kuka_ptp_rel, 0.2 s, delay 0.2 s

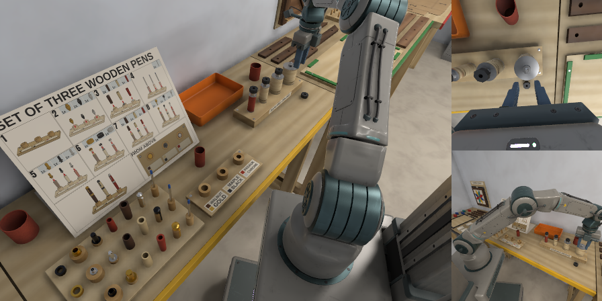R joints 92 50 20 61 -16 70 -48, 147 -649 985, 0 -1 -100, -43 -90 1, 32. Torso joints 523. Base. Camera 216 312 1495, 12 -67 -73, -97 -23 5

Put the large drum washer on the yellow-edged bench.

PTP_REL {A1 -0.19, A2 0.29, A3 -0.02, A4 -0.63, A5 -0.03, A6 0.33, A7 0.01}
